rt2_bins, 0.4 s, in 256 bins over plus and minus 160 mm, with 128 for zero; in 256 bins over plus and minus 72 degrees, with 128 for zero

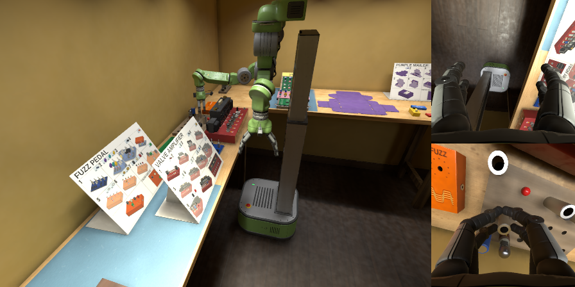R 544 -69 79, -1 0 -100, -36 93 0, 0, tips 19 -8 146, 18 5 146, -18 21 146, -18 -18 146. L 45 574 203, 0 0 -100, 99 12 0, 126, tips 18 74 147, 18 -74 147, -18 -74 147, -18 74 147. Base. Camera -44 1382 722, 28 -81 -51, -95 -30 -4

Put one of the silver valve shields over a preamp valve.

0 123 132 142 128 128 128 255 128 127 128 128 129 128 128 128 128 128 128 128 128 128 128 128 128 128 0 128 128 128 128 128 128 128 128 128 128 128 128 128 128 128
